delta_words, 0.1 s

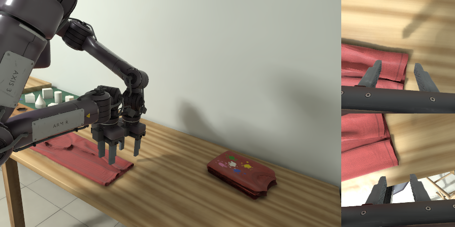R -158 458 708, 0 100 1, 76 1 -65, 43. L -105 509 854, -1 100 -1, 87 0 -49, 61. Base. Camera 581, 4 37 93, 99 -12 0

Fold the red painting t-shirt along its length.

R left 7 down 15 away 10 ccw 2 tipright 1 L left 4 down 6 tipaway 0 close 6 B500500500
